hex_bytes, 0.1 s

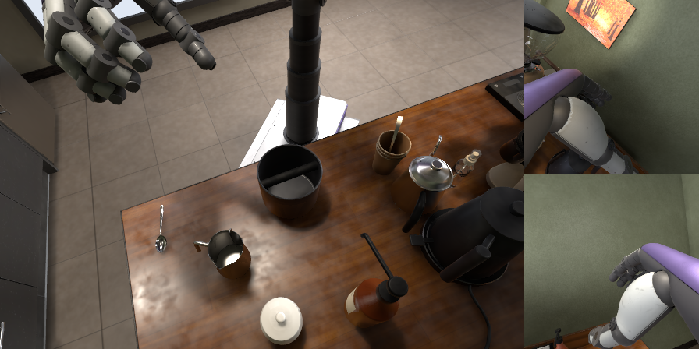R -144 248 343, 64 46 -61, -32 -56 -76, 125, tips 27 7 218, 37 158 219, 7 158 219, -22 159 213, -47 156 191. L 417 205 286, -47 37 -80, -88 -13 46, 168, tips 26 19 216, 37 -182 218, 7 -183 219, -22 -184 213, -49 -181 180. Camera 721, -7 85 52, 100 8 0

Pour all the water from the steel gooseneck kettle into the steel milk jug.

88F77C9108837EE6E6410800800800800800800800800800800800800800800800800800800800800800000800800800800800800800800800800800800800800800
